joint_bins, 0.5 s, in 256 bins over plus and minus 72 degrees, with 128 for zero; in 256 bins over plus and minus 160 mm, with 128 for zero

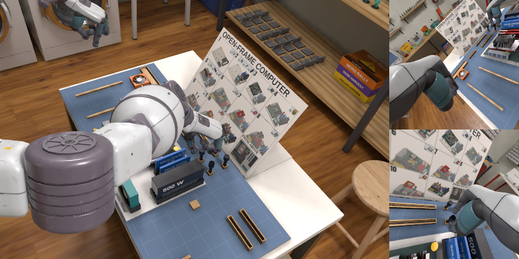R joints 119 31 -121 87 -125 61 -82, 866 -161 72, -1 0 -100, 92 -40 -1, 16, tips 21 33 153, 23 83 155, 9 55 93. L joints 133 72 -121 118 67 -44 37, 670 327 183, 0 1 -100, -95 33 0, 0, tips 30 -54 100, 26 -60 154, 8 -54 93. Torso joints 470. Camera 501 -738 926, 33 58 -75, 91 -41 8

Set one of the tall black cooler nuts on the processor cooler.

128 128 128 128 128 128 128 31 128 129 128 128 126 127 128 128 128 128 128 128 128 128 128 128 0 128 128 128 128 128 128 128 128 128 128
